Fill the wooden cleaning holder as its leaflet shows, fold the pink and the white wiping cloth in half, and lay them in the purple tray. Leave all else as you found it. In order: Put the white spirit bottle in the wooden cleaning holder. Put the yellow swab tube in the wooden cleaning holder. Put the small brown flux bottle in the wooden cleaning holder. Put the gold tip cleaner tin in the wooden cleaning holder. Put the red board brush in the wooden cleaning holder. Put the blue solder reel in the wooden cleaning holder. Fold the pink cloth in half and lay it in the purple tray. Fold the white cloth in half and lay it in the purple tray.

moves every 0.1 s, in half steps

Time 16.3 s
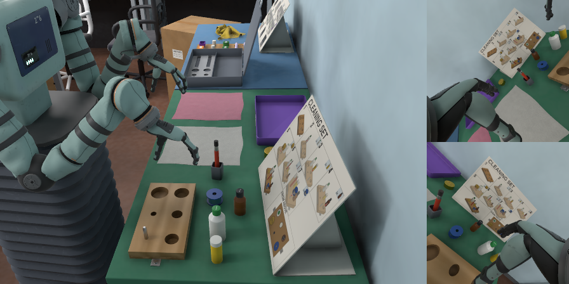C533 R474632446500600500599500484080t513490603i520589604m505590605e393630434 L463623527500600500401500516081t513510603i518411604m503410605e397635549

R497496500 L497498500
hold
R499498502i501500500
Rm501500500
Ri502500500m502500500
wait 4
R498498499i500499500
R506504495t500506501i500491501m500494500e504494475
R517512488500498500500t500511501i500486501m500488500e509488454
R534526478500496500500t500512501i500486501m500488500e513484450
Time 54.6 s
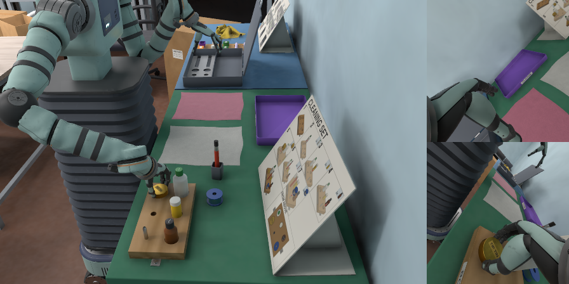C533 R456676471501600500545499589043t513512604i520567605m506567605e386595450 L492623610500600500400500507081t513510603i518411604m503410605e425635627

R499502502
hold
hold
R499496502t501512498i499494499m500494499
R499494502t500503500i500498500m500498500
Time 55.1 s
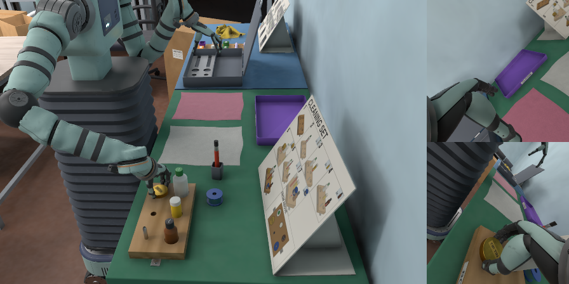C533 R456677471501600500546499589043t513512604i520567605m506567605e386595451 L492623610500600500400500507081t513510603i518411604m503410605e425635627

Rt500499500i500501500m500501500
R499494502t500499500i500502500m500502500
R499482502t500499500i500502500m500502500
R500464503t500498500i500503500m500502500
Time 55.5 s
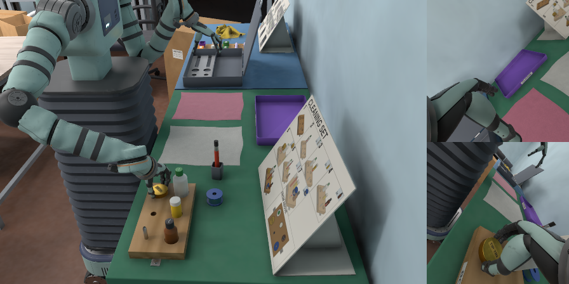C533 R456675471501600500546499589047t513510604i520569605m506569605e385594450 L492623610500600500400500507081t513510603i518411604m503410605e425635627

R502438504500502500500t500494500i500506500m500506500
R506414505500504500500t500492500i500507500m500507500
R516404512502504501500
R527404520502504501500
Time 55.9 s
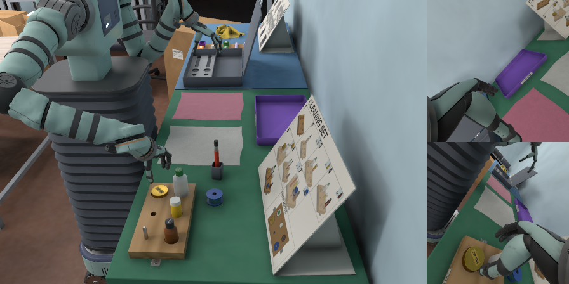C533 R458659472501600500548499588060t513503605i520576605m506576605e385582446 L492623610500600500400500507081t513510603i518411604m503410605e425635627

R546416529500506500500
R561432538500506500500
R575454546502506501500
R584474551502506501500
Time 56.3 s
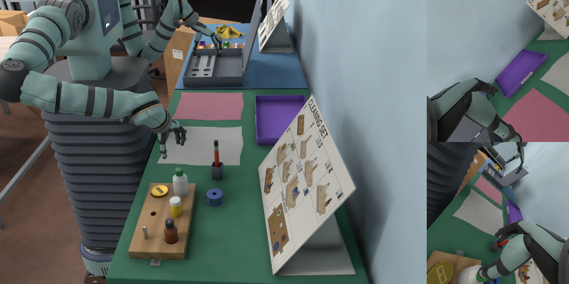C533 R471645479500600500552500586062t513502604i520577605m506576605e395576444 L492623610500600500400500507081t513510603i518411604m503410605e425635627

R588488553500506500500
R585494554501506498500
R583496552501506498500
R576496549
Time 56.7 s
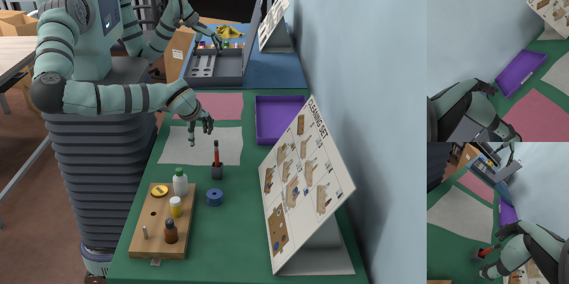C533 R490644490500600501555500583062t513502604i520577605m506576605e412585447 L492623610500600500400500507081t513510603i518411604m503410605e425635627

R554496535498502499500
R529496522
R513496512
R506498505
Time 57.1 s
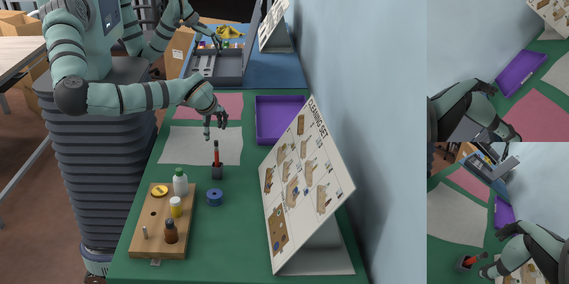C533 R499643495500600500556500583062t513502604i520577605m506576605e420589451 L492623610500600500400500507081t513510603i518411604m503410605e425635627

hold
R500496503
hold
R498496503500502500500
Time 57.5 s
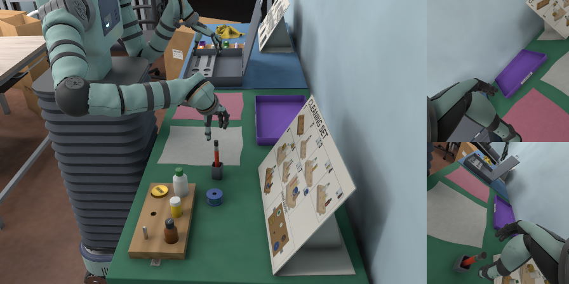C533 R499643496500600500556500583062t513502604i520577605m506576605e421589451 L492623610500600500400500507081t513510603i518411604m503410605e425635627

hold
hold
R497510500t500503500i500497500m500497500
R497524500t500509500i500491500m500492500
